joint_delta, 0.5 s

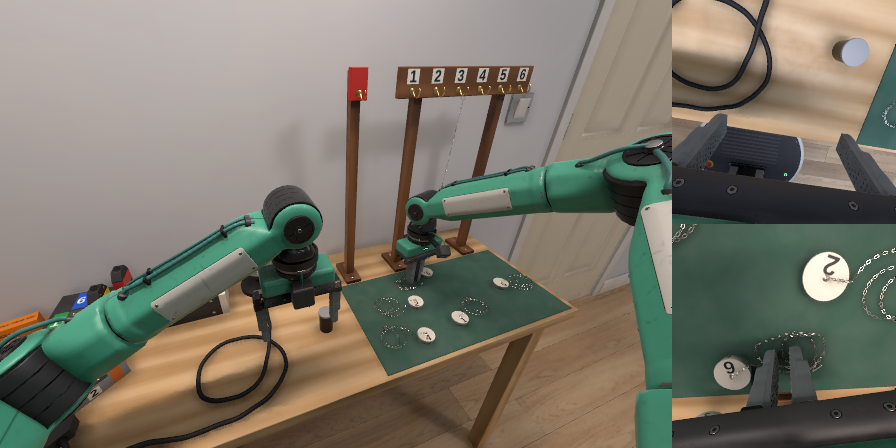R joints -60 132 35 85 116 -62 14, 639 -438 22, 1 1 -100, -12 99 1, 12. L joints 77 1 -65 96 78 -115 89, 492 -97 132, 0 0 -100, 0 -100 0, 110. Torso joints 433. Camera 141 -33 527, 82 -30 -49, -34 -94 0

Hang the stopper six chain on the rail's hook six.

R489500498500496512501500
